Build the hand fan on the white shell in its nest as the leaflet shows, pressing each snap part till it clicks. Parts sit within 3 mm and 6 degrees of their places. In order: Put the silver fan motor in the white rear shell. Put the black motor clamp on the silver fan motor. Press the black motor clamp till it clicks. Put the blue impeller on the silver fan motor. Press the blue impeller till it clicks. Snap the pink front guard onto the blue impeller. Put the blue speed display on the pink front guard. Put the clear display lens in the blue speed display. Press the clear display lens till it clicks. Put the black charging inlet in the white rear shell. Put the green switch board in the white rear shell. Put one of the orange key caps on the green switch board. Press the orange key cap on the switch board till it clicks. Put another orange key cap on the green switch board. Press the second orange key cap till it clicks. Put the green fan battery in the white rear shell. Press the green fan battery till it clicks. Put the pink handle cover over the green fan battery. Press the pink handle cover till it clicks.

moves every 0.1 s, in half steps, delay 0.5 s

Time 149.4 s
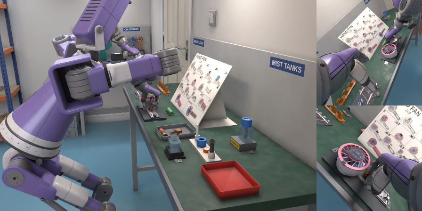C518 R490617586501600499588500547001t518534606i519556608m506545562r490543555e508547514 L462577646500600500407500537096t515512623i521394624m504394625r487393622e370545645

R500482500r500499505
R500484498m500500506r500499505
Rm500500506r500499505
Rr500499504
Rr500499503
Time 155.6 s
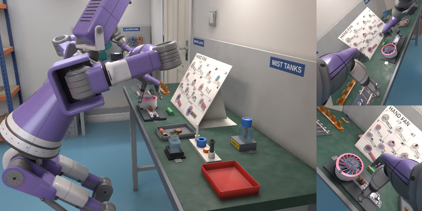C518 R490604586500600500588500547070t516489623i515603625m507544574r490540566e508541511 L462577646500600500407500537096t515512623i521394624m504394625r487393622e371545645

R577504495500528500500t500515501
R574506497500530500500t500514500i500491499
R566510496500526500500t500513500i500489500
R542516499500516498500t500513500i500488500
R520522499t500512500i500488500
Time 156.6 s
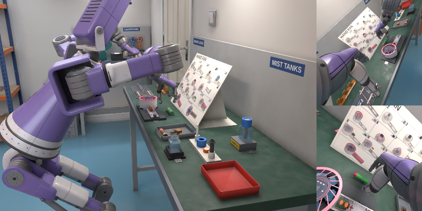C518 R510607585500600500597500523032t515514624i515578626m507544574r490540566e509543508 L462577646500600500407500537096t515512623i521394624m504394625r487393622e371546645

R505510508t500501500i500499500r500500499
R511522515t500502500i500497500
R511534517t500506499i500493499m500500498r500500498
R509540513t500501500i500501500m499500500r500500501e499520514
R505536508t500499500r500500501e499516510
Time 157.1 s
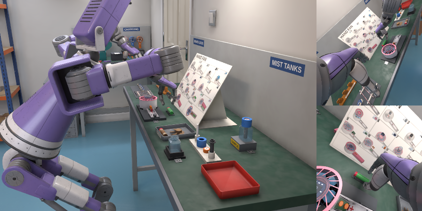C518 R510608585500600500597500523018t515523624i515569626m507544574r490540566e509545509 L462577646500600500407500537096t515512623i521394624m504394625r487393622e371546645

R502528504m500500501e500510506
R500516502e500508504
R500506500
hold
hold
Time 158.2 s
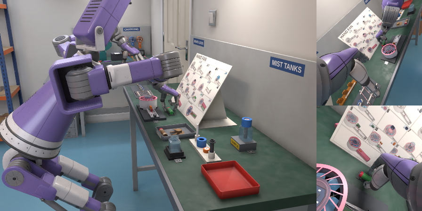C518 R513618589500600500597500523016t515525624i516569625m506544574r490540566e509550512 L462577646500600500407500537096t515512623i521394624m504394625r487393622e371546645

Rt500501499i500498499
Rt501506498i501494498m500500499r500500499
Rt501510497i502490497m500500497r500500497
Rt501511497i502490497
R500498500i501490497m500500497r500500497
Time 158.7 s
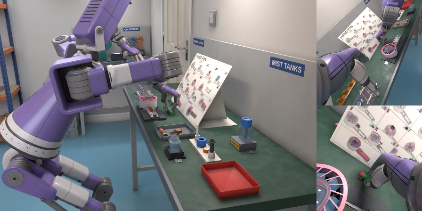C518 R513618589500600500597500523007t515532624i516562626m506544574r490540566e509550512 L462577646500600500407500537096t515512623i521394624m504394625r487393622e371546645

R500496500t501511497m500500497r500500497
R500484500i501490497m500500497
R498468500m500500497r500500497
R487456491
R467454480m500500497r500501497
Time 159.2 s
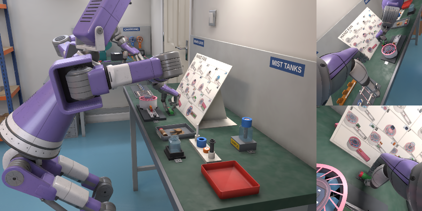C518 R513618589500600500597500523005t515533624i516560625m506544571r490540563e509550512 L462577646500600500407500537096t515512623i521394624m504394625r487393622e371546645

R444462466500500502500e499468482
R429474455m500500497r500501498e497472488
R425486453
R435498459m500501498r500501499
R450508469
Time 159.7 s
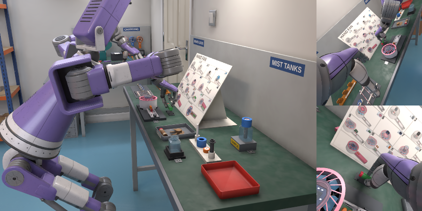C518 R511611587500600500597500523005t515533624i516560625m507544567r490541559e509547511 L462577646500600500407500537096t515512623i521394624m504394625r487393622e371546645

R469518482
R488518493
R496510498
hold
hold
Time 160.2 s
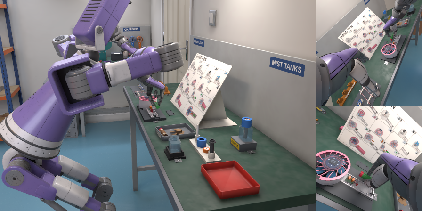C518 R494607577500600501597500523005t515533624i516560625m507545563r490542556e509542508 L462577646500600500407500537096t515512623i521394624m504394625r487393622e371545645

hold
R502504500510500503500
R502510500520500503500
R502512498520500503500e508514474
R500510498512500503500
R500506496
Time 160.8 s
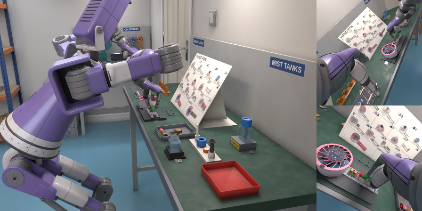C518 R492610575499600500597500523005t515533624i516560625m507545563r490542556e509544509 L462577646500600500407500537096t515512623i521394624m504394625r487393622e371545645

R500506494498500500500
R500506498486500497500
R500508506476500494500
R500510506480500495500
R500510502
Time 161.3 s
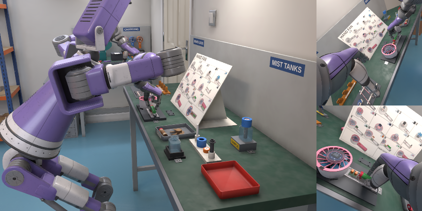C518 R492612576497599512597500523005t515533624i516560625m507545563r490542556e511546504 L462577646500600500407500537096t515512623i521394624m504394625r487393622e371545645

R500508500
R500510500
hold
hold
hold
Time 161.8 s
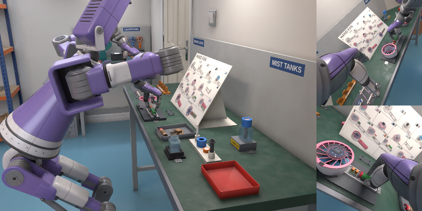C518 R492614576500600501597500523005t516533624i516560625m507545563r490542556e509546509 L462577646500600500407500537096t515512623i521394624m504394625r487393622e371545645

R500504500t500505499i501495499
R500502500t500501500i500500501
R500500500t500499500i500501500
Rt500498500i500501500
Rt500498500i500502499
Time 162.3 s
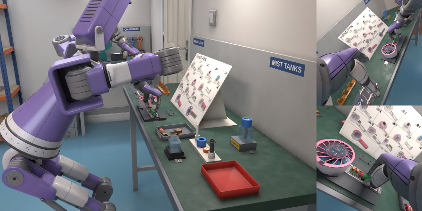C518 R492614576500600500597500523005t516533624i516560625m507545563r490542556e509546510 L462577646500600500407500537096t515512623i521394624m504394625r487393622e371545645

Rt500497500i499503500
R500492500t500496500i499505500m500498503r500499504
R500484500t500497500m500499503r500498506
R500480500m500499507r500498506
R500484500500500502500r500499505
R500490500r500500504
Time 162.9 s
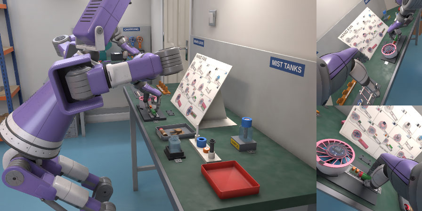C518 R492614576500600500597500523009t516530624i516562626m507545563r490542556e509546510 L462577646500600500407500537096t515512623i521394624m504394625r487393622e371545645

Rm499500502
Rm499500502
Rm500500502
Rt499503500i500496500m500500503
Rt500505500i501493500
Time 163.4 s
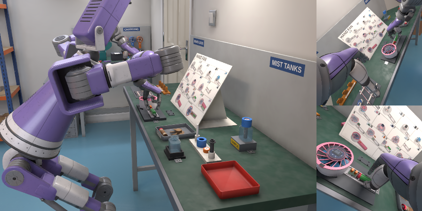C518 R492611576500600500597500523014t515527624i515567626m507543570r490540563e509545509 L462577646500600500407500537096t515512623i521394624m504394625r487393622e371545645

Rt500505500i501493500
Rt500505500i501493500
Rt500504500i500495500
Rt500504500
Rt500501500i500497499
Rt500505499i501494498m500500499r500500499
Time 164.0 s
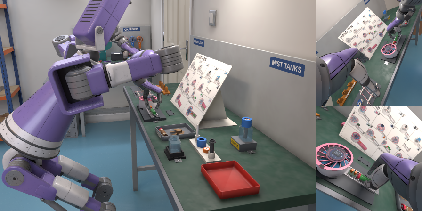C518 R492610576499600500597501523010t515529624i515564626m506543574r490540566e509544509 L462577646500600500407500537096t515512623i521394624m504394625r487393622e371545645

Rt500502500i500500499m500501500r500500501
R500504500t500502500i500502500m500500501r500500501
R500508500m500500501e498498504
R500512500i500501501
R500514500
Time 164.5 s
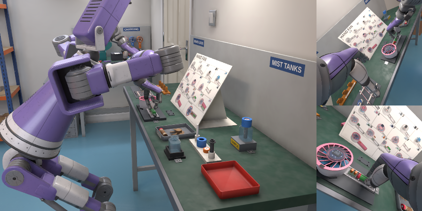C518 R492610576499600500597501523000t515535624i516556626m506543574r490540566e509544509 L462577646500600500407500537096t515512623i521394624m504394625r487393622e371545645

R500514500
R500518500
R500520500
R500518498t500501500
hold
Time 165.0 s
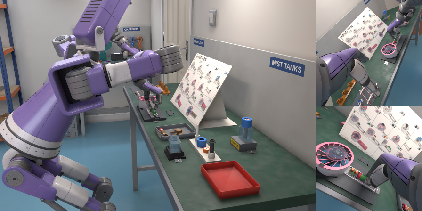C518 R492612576499600500597501523000t515537624i516556625m506544575r490540566e509544509 L462577646500600500407500537096t515512623i521394624m504394625r487393622e371546645

hold
Rt501502500
Li499500500m500507500r500502500
Li497500500m500533494r500520501
Ri499498499 Li495500500m501555473r501551487
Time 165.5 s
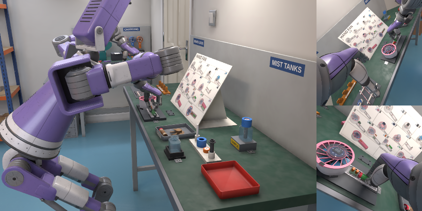C518 R492614576500600501597500523000t514536624i516557626m506544575r490540566e509546510 L462576646500600500407500537096t515512623i521394624m504394625r487393622e371546645

Rt501503500 Li495500500m502550457r502562457
Ri500498499 Lm502526461r502541448
Rt502503499
Lm500502493r501501484
Lm500501495
Lr500500497
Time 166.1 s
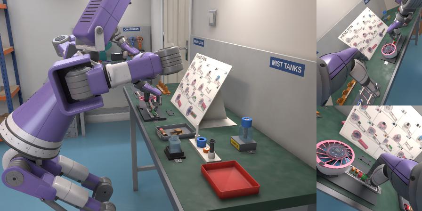C518 R492614576499600501597500523000t514536625i516557626m506544575r490540566e509546510 L462577646500600500407500537079t515512623i517395624m505441608r488434616e371546645

Rt501505499i500496499m500500499r500500499 Lr500499499
Rt501508498i501493498m500500497r500500497
hold
Rt501507498i501494498m500500498r500500498 Lt500499500i500504501
R500508500t500503499i500498499m500499500r500500501 L508510503t500494502i500512502
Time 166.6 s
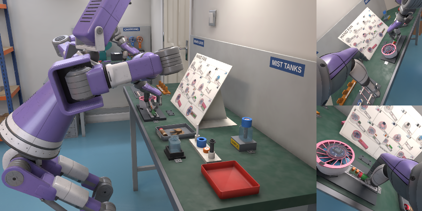C518 R492614576499600501597500523000t515536624i516557625m506544575r490540566e509546510 L462577646500600500407500537072t515512623i515395624m506457576r490460567e371546645

R500502500t500499500i500501500m500500502r500500502 L518524503t500489501i500517501
R502486498498498500500i500501500 L532546506t500485501i500514501
R502464496t500498500i500501500 L541564509i500511500
R507438478500494500500e501458460 L545574511t500490500i500512500
R517418457500492500500i500501500 L543576509t500489500
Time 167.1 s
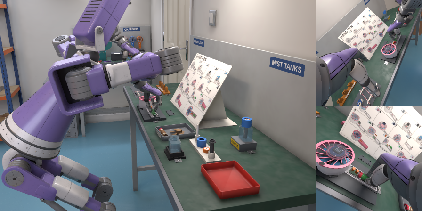C518 R492614576499600501597500523000t514537624i516557625m506544572r490540563e509546510 L462577646500600500407500537069t515511623i515397624m506457574r490460566e371546645

R531414430500488500500t501499500 L538568507t500489500i500505500
R538424412500486500500i500501500 L528560504i501509499m500500499r500500499
R543434399500486500500r500500501e490478349 L518546503t500502500i500501500m500499500r500501500
R543442395498486500500e479488342 L510534503502500500500t500499500i500498500
R545444393498484500500e463500343 L504520500t500498500m500500501
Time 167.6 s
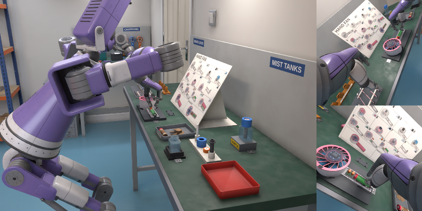C518 R493605573499600500597500526002t514535624i516558625m506544574r490540565e509542507 L471591648500600499407500537040t515493625i515420626m506457574r490460566e376547649

R548444389498484500500e448512344 L502510500
R544448389500484500500e436524351 Lr500499500
R542450385500482500500e423530364
R534456382498482500500
R526462377498482500500
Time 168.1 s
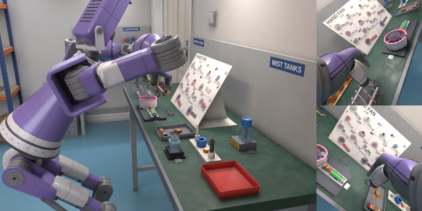C518 R503586549500600500593500538003t515534624i516559625m506544574r490540566e508534473 L477604649500600500407500537031t515486625i515424625m506456574r490460566e382549652

R513472371498482500500
R503482372500482500500
R495490369498484500500
R487496371498484500500
R483500371498484500500
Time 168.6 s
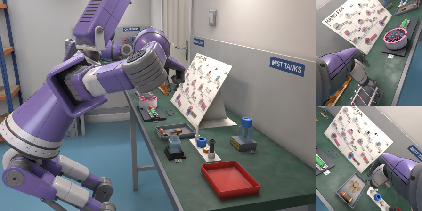C518 R514574520500600500586500551003t515534624i516559625m506544574r490540566e491540436 L477604649500600500407500537029t515484625i515423625m506456575r490460566e383549653

R483500369498484500500
R484502377498484500500
R484506381498486500500
R485512397498488502500
R488520413498490502500e454522499
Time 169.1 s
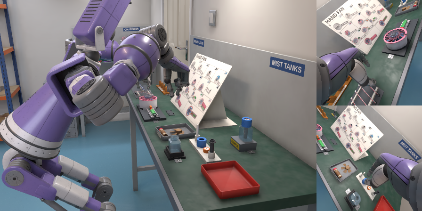C518 R513570487500600500577500564003t515534624i516559625m506544574r490540566e464554415 L477604649500600500407500537029t515484625i515423625m506457575r490460566e383549652

R492526441e466518500
R496526468498496500500e476516500
R499520484
hold
R500502500500500500500
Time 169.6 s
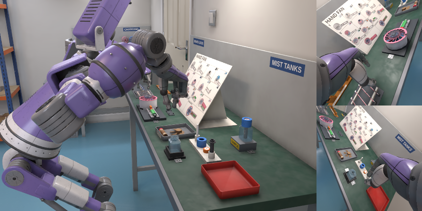C518 R509572457500600500569500572003t515534624i516559625m506544574r490540566e441563409 L477604649500600500407500537029t515484625i515423625m506457575r490460566e383549653

hold
hold
B501502500
B502505500
B504510500
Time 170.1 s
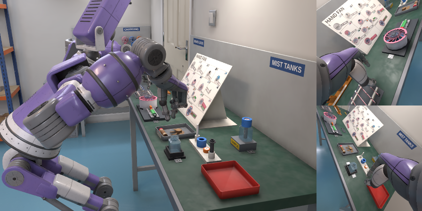C518 R508576451500600500567500574003t515534624i516559625m506544574r490540566e435566409 L477604649500600500407500537029t515484625i515423625m506457575r490460566e383550652

B506515500
B507520500
B509525500
B511528500
B512531500
B513534500
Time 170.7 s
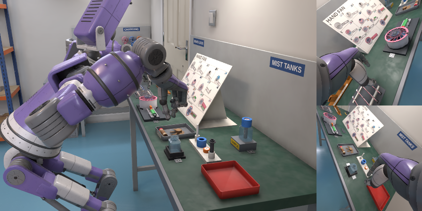C518 R509576453500600500567500574003t515534624i516559625m506544574r490540566e435566411 L477604652500600500407500537029t515484625i515423625m506457575r490460566e383550654

B514537500
B514538500
B515539500
B515540500
B515540500
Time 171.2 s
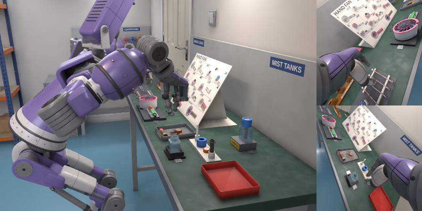C518 R511577468500600500567500574003t515534624i516559625m506544574r490540566e437566425 L480604667500600500407500537029t515484625i515423625m506457575r490460566e385550668

B515539500
B515537500
B513534500
B512532500
B511529500
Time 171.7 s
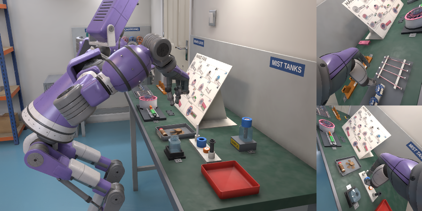C518 R514576489500600499567500574003t515534624i516559625m506544574r490540566e440566446 L482604688500600500407500537029t515484625i515423625m506457575r490460566e388550689

B510526500
B508521500
B506516500
B504511500
B502506500
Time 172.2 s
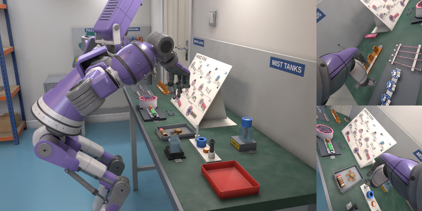C518 R516576508500600499567500574003t515534624i516559625m506544574r490540566e443566465 L485604707500600500407500537029t515484625i515423625m506457575r490460566e390550708

hold
hold
hold
hold
hold
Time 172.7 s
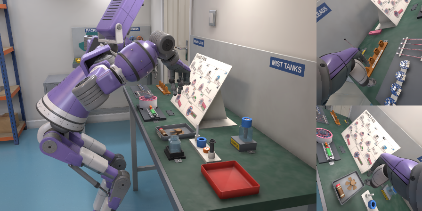C518 R517576518500600499567500574003t515534624i516559625m506544574r490540566e444566476 L486604717500600500407500537029t515484625i515423625m506457575r490460566e392550719

L515496487500504500500
L532492468500510500500
L556492446500520500500
L573494429500526500500
L586498418500532500500
L590500412500536500500
